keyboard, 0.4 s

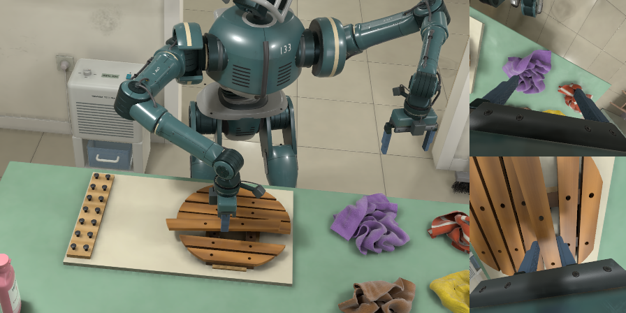R 59 1358 1291, 0 100 1, 5 1 -100, 34. L 543 1200 1450, 0 100 0, 98 0 18, 110. Base. Camera 2218, 4 66 75, 100 -6 0

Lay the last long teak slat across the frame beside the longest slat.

R> d21 f12 s4 e5 x12
